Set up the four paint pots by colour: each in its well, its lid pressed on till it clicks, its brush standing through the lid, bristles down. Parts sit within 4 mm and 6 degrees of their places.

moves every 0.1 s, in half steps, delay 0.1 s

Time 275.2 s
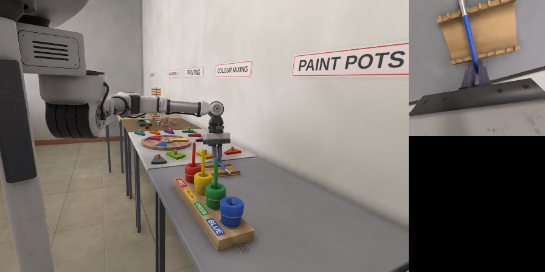C514 R516586476508597475405500469009e423525470

R496444501501486516500
R498434502502478523500
R496430501502474527500
R494428497503474529500
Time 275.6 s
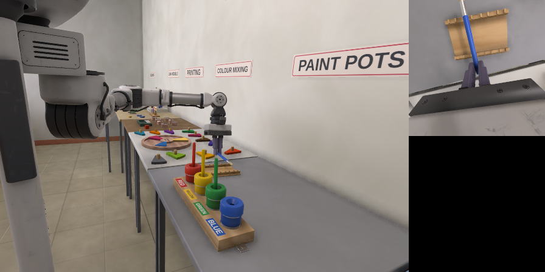C514 R515574476500597477410490458008e428516469

R495428491503474531500
R496432477503472529500
R496438463501472529500
R496448449501470529500
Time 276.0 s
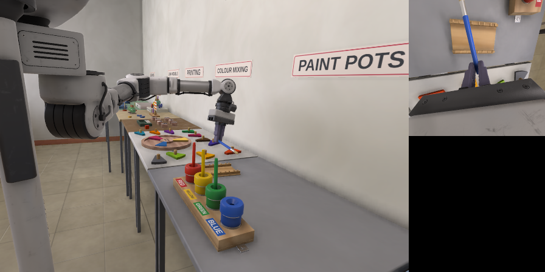C514 R514561473484596477423474442008e436505467

R498456437502470527500
R500464429500468522500
R500470423499466520500
R500476423497464520500
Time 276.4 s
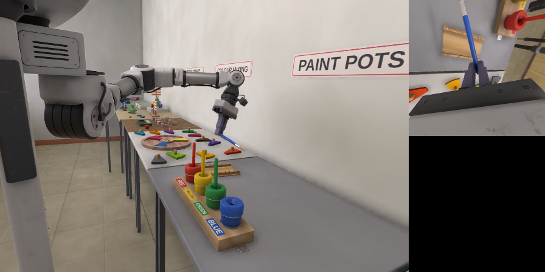C514 R514552460473593473443462427008e440499464

R501482421497464520500
R500484423495464519500e511480492
R500486425494466521500e514480490
R500486427492468523500
